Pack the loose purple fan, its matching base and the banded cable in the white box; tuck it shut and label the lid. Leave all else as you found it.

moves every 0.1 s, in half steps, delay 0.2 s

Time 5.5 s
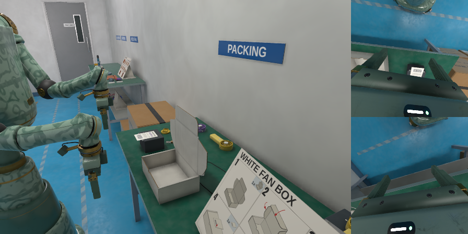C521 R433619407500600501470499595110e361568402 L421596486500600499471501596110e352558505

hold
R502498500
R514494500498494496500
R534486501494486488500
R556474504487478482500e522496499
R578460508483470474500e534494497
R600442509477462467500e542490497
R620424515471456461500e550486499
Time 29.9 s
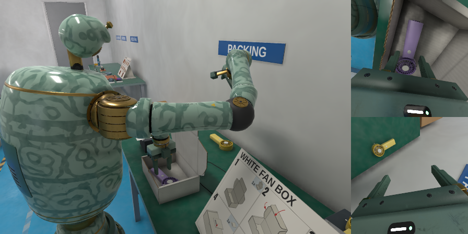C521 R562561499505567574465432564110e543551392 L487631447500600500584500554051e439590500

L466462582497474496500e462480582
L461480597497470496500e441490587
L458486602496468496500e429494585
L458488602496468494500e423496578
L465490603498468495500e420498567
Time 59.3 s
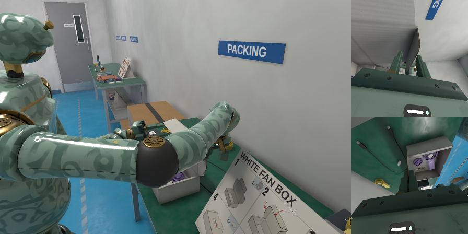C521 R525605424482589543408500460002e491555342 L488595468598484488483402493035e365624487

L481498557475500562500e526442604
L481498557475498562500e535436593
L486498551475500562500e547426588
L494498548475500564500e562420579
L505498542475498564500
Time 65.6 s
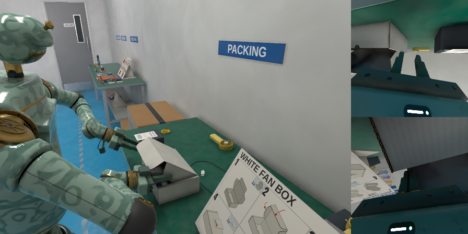C521 R495623423592516536464494593002e479592343 L457623483582557505506482598035e368572536

L543416487511540541500
L543416485511542543507
L544422471512544547500
L546436453514546549509
L544468427512546547500
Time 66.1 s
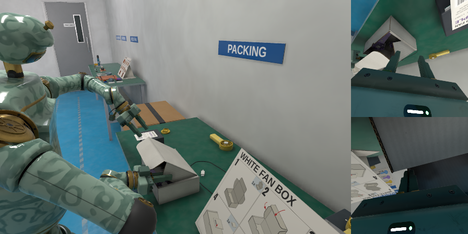C521 R495623423592516536464494593002e479592343 L467602481552585487550482585048e388550536

L539496409513542543509
L536512403513540539500
L534518404511538537509
L536518405511536537500
L531516414509534535500
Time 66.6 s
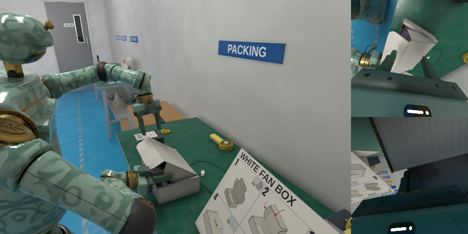C521 R495623423592516536464494593002e479592343 L478598459506599486583503555075e424541512

L518508447507520519500
hold
hold
hold
L500500500500500500500
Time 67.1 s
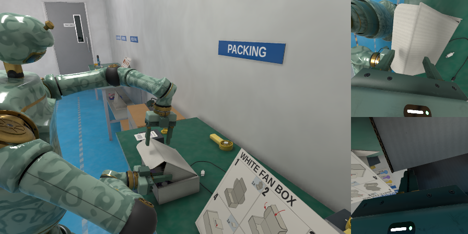C521 R495623423592516536464494593002e479592343 L483601444484598493591517539075e436542494

L500500500500500500497
L496510498
L492528495500500498500
L488538495500500496500
R502504500498500502520 L489540493502500494500
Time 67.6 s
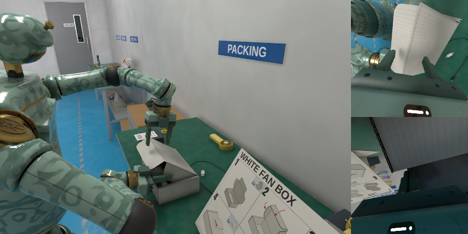C521 R495623423592516536464494593002e479592343 L483603444485599493591517539072e436543494

L489534493503500492500
L488524495505502490500
R481494492e485518489 L490516497503502492500
R451488480e470538478 L494510498500500498497
R447490462494492504500e485512459
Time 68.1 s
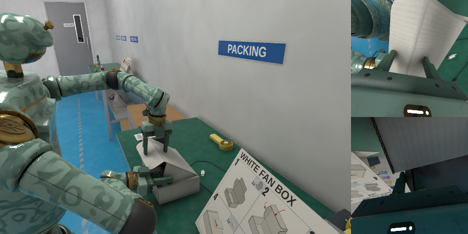C521 R494624423592516536464494593022e477594342 L480611443492600497592509538073e434546497

R473504440483478507500e517454431 L498504500
R510510431473466510500
R539512435465456511497e534362396
R561502461461454513500e514362399
R577484494461454515500e498378420
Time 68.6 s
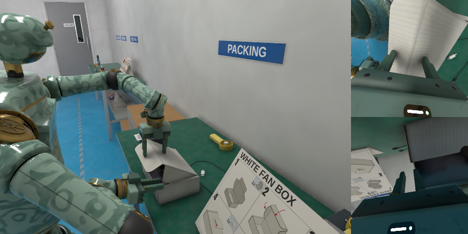C521 R489624409582527550447506584022e481577323 L480612443493600497592508539070e434547497

R583470515463454513500e492398447 L498502500500500498500
R584466523465454513495e498412476 L498504500502500496500
R582466531465454513500e511414509 L498506500502500496500
R577470538467454513500e526398552
R558472533477466508500e523416558
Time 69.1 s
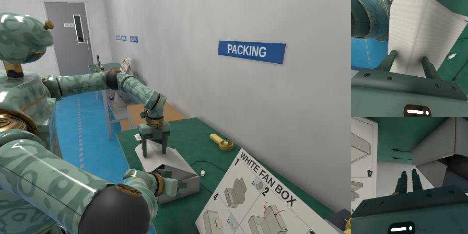C521 R510619410552556564416523549014e482551312 L479612443495600498592506539070e434547497

R529480516e508474523 L498500500
Re497522488
R498500498498500500500e494538477
Re493542481
R498500498e491546481
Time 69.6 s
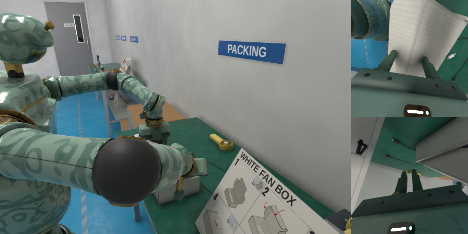C521 R520615415537567565407524528014e484545317 L479613443495600498592505539070e434547497

R498500498e489546481
Re489546483
Re489546487
Re489546489
R507502513494492502497e501532510
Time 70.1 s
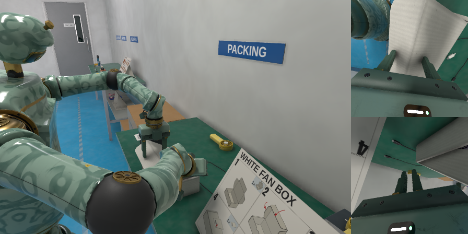C521 R520615415537567564407524528014e481557312 L479613443495600498592505539070e434547497

R522506546479474506500e531498563
R532510577471462510500
R527514592467458511500
R513522593469458510496
R495528592471462508500
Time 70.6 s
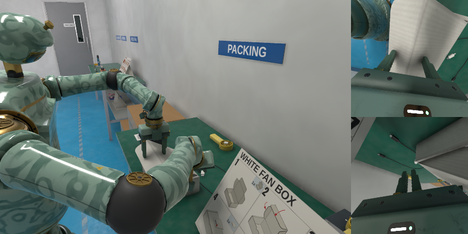C521 R525618427520579558402521505011e489558333 L479613443495600498592505539070e434547497

R479536589473466508495
R467542588475468508500
R464546573479474506500
R469554542486484503500
R475552514492492499500
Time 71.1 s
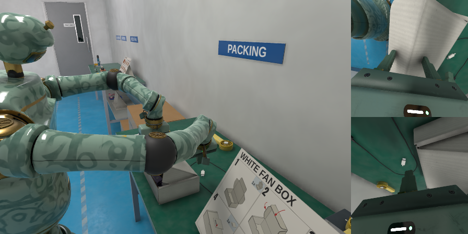C521 R521627452495592539406509467000e487563371 L479613443495600498592505539070e434547497

R476536498 L500500498500500500500
R481518492
hold
L498500500
hold
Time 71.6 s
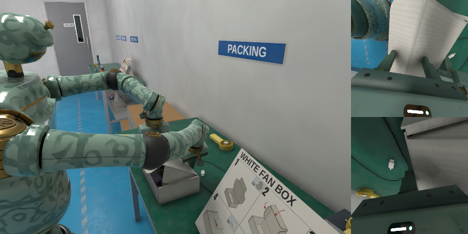C521 R515636455493594534408507461000e486567374 L479613443495600498592505539070e434547497

R496504498
L500504500505500492493
L502512502512500475500
L502518502517500461492
L504518502518500455500
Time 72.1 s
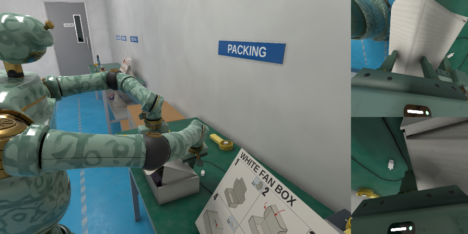C521 R515636455493594534408507461000e486567374 L480614443504600502592496539063e434547498

L506516502518500453490
L508514503520500453500
L508516501517500457500
L504520500515500463500
L500522498512500471500
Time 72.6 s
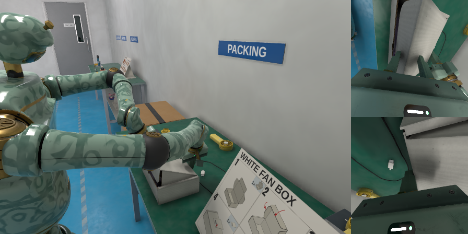C521 R515636455493594534408507461000e486567374 L481619443544588518581452534045e434546498

L498522498510500477500
L498520498507500483497
L498512500505500490500
hold
hold
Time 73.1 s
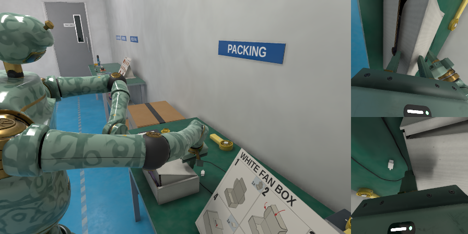C521 R515636455493594534408507461000e486567374 L480624443560576525570435530043e436551494

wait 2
L496502500495500518505
L492502499487500535511
L492500499483500543500
L490498497483500543507
L487500493483500543500
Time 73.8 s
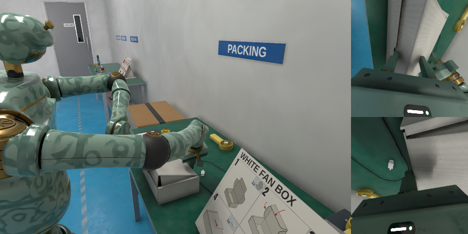C521 R515636455493594534408507461000e486567373 L479624443546587520580450533054e434549497

L487504491483500539505
L485514491486500529500
L486520495493500517500
L490514497497500508500
hold
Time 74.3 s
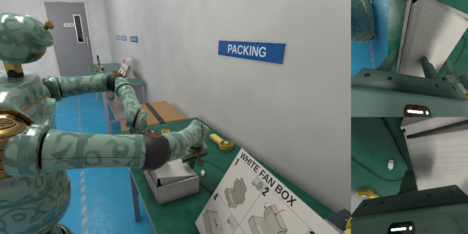C521 R515636455493594534408507461000e486567373 L476626441515599506591484538067e434551498

hold
L498502500
hold
L498504500
L498506500
L498508500
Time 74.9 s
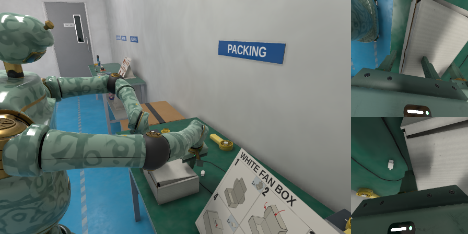C521 R515636455493594534408507461000e486567373 L475627441513599505591486538067e434552498

L498508500
L498508500
L498508500
L498508500
R500500500 L500498500
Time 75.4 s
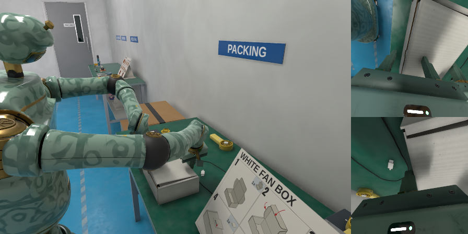C521 R515636455493594534408507461000e486567373 L475629441513599506591485538066e434553498

hold
hold
L498500500
hold
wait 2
L498504500
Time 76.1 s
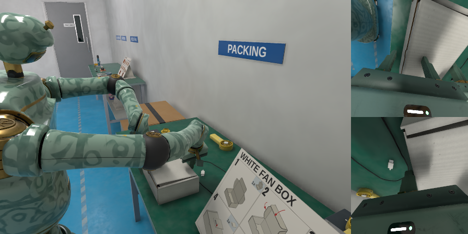C521 R515636455493594534408507461000e486567374 L475629441513599506591486538066e434553498

L498508500
L498510500
R500500500 L500500500
hold
hold
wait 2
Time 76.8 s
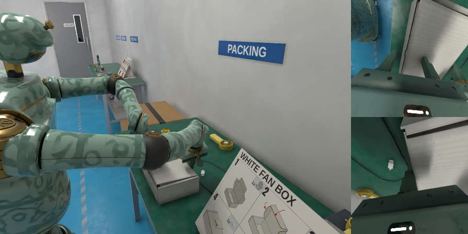C521 R515636455493594534408507461000e486567374 L475629441513599506591486538066e434553498

hold
L504494504508500481487
L509490509515500463484
L509490507512500469500
L510494505507500483500
L510498505
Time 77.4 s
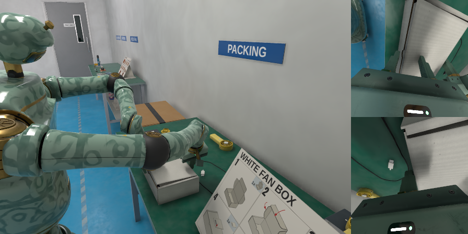C521 R515636455493594534408507461000e486567374 L477627442531594513587466536050e434551498

L508500503
L508500503
L508500503
L508500505
L510498505500498498500
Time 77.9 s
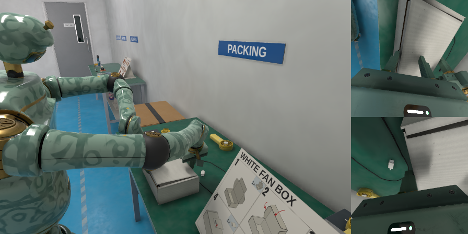C521 R516636455493594534408507461000e486567374 L479627443533593514586464536051e434551498

hold
hold
hold
L510500505
L514500505
L517498507
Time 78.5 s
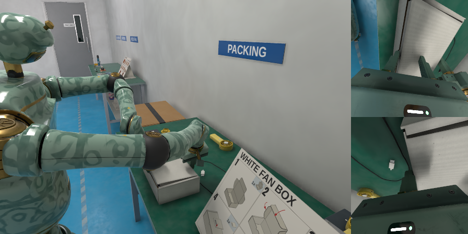C521 R516636455493594534408507461000e486567374 L479627443533593514586464536051e434551498

L517498507
L515498507
hold
hold
L513498507
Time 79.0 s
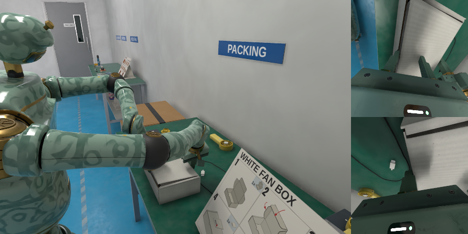C521 R517636454493594534408508461000e486567374 L480627444532594513587465536052e434551498

L515498507
L517498507
L517498507
R490502501
hold
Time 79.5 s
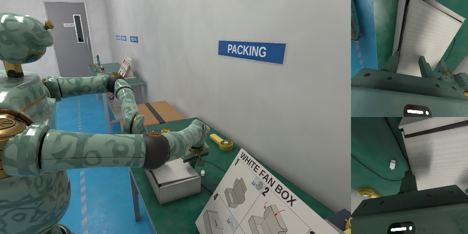C521 R517636454493594534408508461000e486567374 L481627444532594513587466536052e434551498

L504498502
L494498500
L488498495
L485498493500500496503
L479500490498500502503
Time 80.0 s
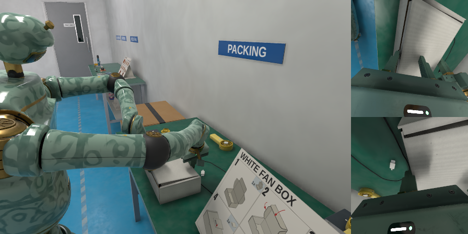C521 R516636454493594534408507461000e486567374 L480627444533593514586464536050e434551498

L477500490497500512512
L483504491490500527500
L489506493485500537500
L494504496488500527500
hold
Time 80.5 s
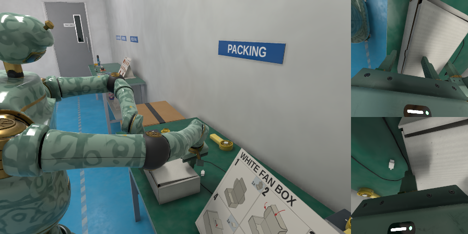C521 R516636455493594534408507461000e486567374 L475628441517598507591482538066e434552498

hold
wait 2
L498502500
L498506500
L498510500
L498510500
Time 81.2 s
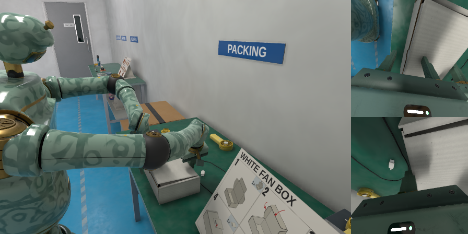C521 R516636455493594534408507461000e486567374 L475629441512599505591487538066e434553498

L498510500
L498510500
L498510500
L498510500
L498510500
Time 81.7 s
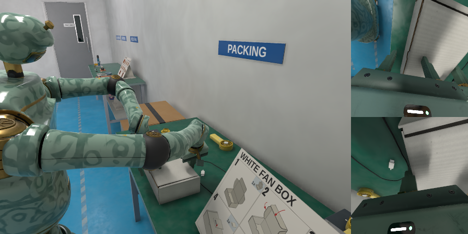C521 R516636455493594534408507461000e486567374 L475631441513599505591486538066e434554498

L498510500
R500498500 L498498500
L498498500
hold
R498500500
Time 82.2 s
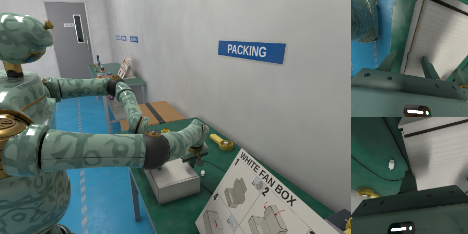C521 R516636455493594534408507461000e486567374 L475632441513599505591486538066e434555498

hold
hold
R510486503 L498476500
R520468506 L500452500
R516440501 L500442500
R507422492 L498446500
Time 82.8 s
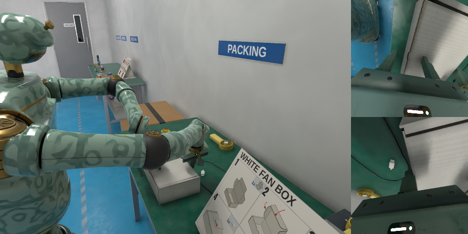C521 R517634455493594534408507461000e486566375 L475628441513599505591486539066e434551498

R505414488 L498466500
R503420492
R500450496 L500498500
hold
hold
